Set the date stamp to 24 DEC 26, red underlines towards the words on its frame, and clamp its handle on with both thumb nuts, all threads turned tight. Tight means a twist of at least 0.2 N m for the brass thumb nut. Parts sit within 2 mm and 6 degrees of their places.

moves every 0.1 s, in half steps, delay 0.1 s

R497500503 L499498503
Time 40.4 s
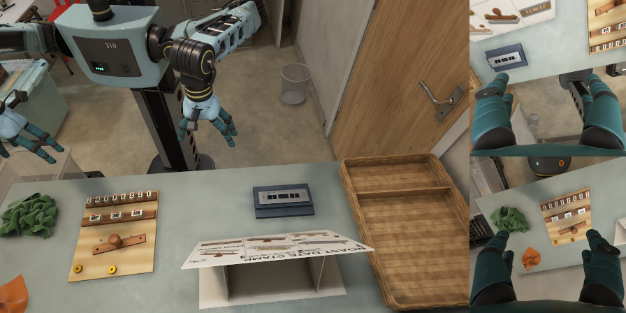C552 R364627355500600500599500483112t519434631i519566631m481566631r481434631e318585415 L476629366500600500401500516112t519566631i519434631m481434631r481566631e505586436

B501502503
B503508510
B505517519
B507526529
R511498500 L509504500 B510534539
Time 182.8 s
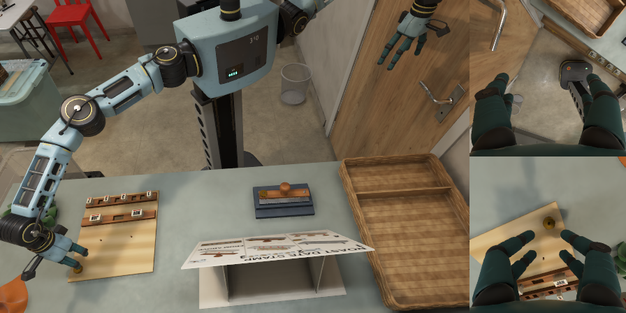C552 R370699310502600501404501528038t518473631i519527631m481527631r481473631e394621378 L625629445500600500417500444112t519566631i519434631m481434631r481566631e599586516

hold
R499502503
hold
hold
R501506502i500499500m500499500r500501500
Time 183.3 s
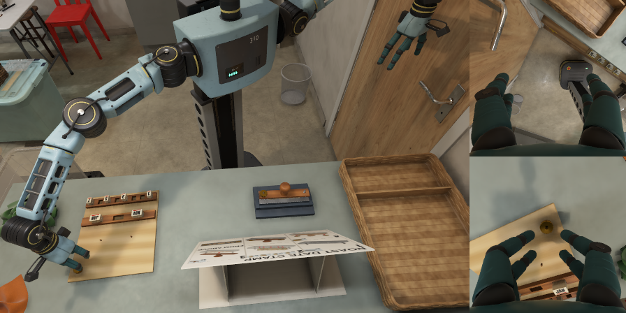C552 R370702310500600500404500528038t518473631i519527631m481527631r481473631e395622378 L625629445500600500417500444112t519566631i519434631m481434631r481566631e599586516

R503514501t500504500i500494499m500494499r500506499
R503528501t501500500i500499500m500499500r500501500
R504536500t500504499i500495499m500494499r500505499
R502536499t500499500i500502500m500502500r500498500
R500530500
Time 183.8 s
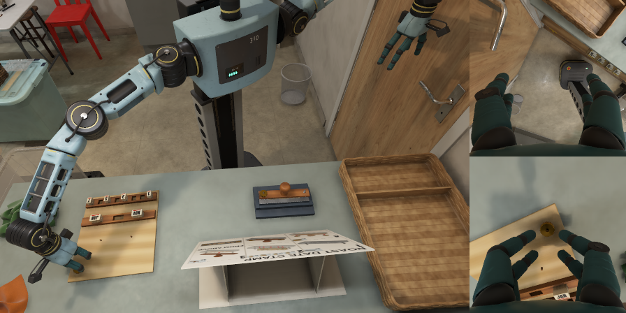C552 R370707310500600500404500528031t519476630i519523631m481523631r481477630e397624375 L625629445500600500417500444112t519566631i519434631m481434631r481566631e599586516

R499520503
Rr500499501
hold
Rt500505500i500495500m500495500r500505500
Rt500501500i500498500m500498500r500502500
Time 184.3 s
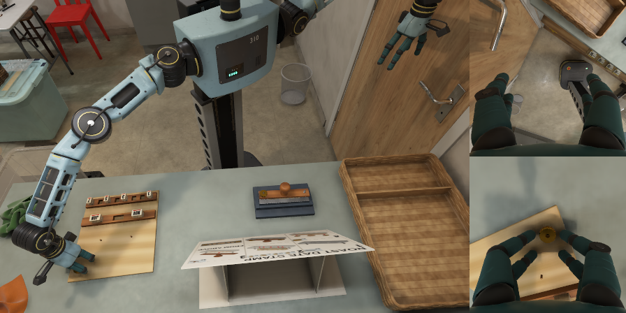C552 R370710310500600500404500529035t518474631i519525631m481525631r481475631e399626374 L625629445500600500417500444112t519566631i519434631m481434631r481566631e599586516

Rt500504499i500493499m500493499r500508498
Rt500508498i500488497m500488497r500513497
Ri500487496m500487496r500513496
Rt500507498i500489497m500490497r500510497
R501498502t500508498m500493498r500506498
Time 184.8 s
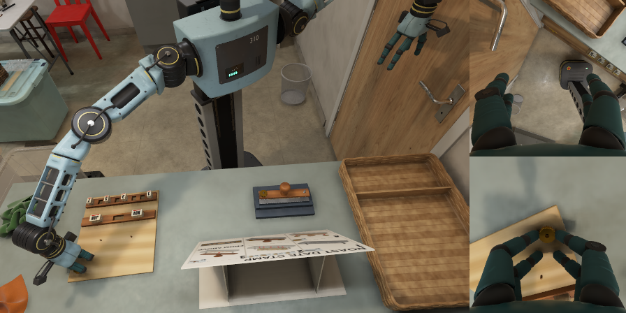C552 R370710310500600500404500528021t518481630i519518629m481512628r481488628e399626374 L625629445500600500417500444112t519566631i519434631m481434631r481566631e599586516

Ri500490497r500504499
hold
Ri500489497m500499500
hold
hold
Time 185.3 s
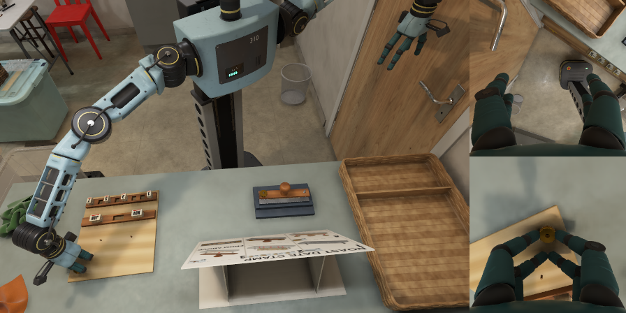C552 R370710310500600500404500528020t518481630i519518630m481508627r481492627e399626374 L625629445500600500417500444112t519566631i519434631m481434631r481566631e599586516

hold
hold
R502498504
hold
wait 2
R501498502
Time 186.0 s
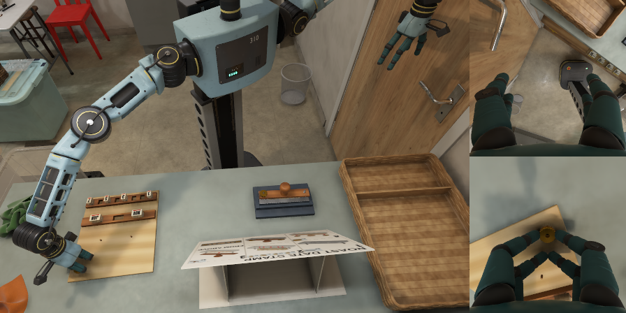C552 R370710310500600500404500528020t518482630i519518630m481508627r481492627e398625375 L625629445500600500417500444112t519566631i519434631m481434631r481566631e599586516

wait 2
R501486502
R501470502
R499442503500498500500
R502414504500496500500
R509388507500494500500
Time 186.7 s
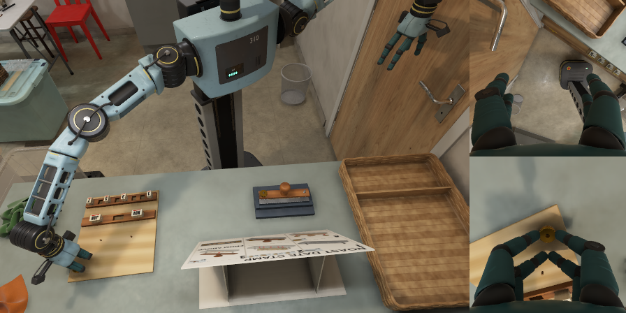C552 R370705310500600500404500528020t518482630i519518630m481508627r481492627e395622377 L625629445500600500417500444112t519566631i519434631m481434631r481566631e599586516

R523374512500494500500
R548378521500492500500
R574392529500492500500
R601420537500492500500
R621444543502490499500
